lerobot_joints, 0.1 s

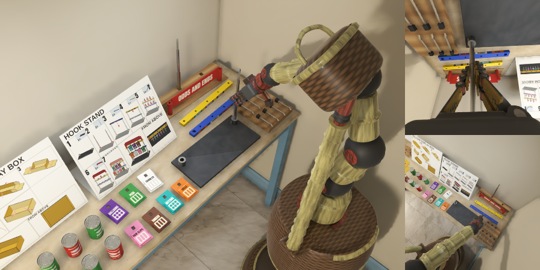R joints 1 -14 29 118 26 17 -37, 553 23 162, 52 11 -85, -21 98 0, 11. Torso joints 59. Base. Camera -422 840 1481, 52 -35 -78, -54 -84 1
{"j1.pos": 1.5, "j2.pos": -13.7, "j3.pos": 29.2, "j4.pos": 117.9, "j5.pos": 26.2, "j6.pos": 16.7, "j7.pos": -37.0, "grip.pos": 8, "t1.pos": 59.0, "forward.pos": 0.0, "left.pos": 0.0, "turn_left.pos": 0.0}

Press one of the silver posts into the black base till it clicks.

{"j1.pos": 1.5, "j2.pos": -13.6, "j3.pos": 29.2, "j4.pos": 117.8, "j5.pos": 26.3, "j6.pos": 16.6, "j7.pos": -37.1, "grip.pos": 29, "t1.pos": 59.1, "forward.pos": -0.1, "left.pos": 0.1, "turn_left.pos": 0.0}
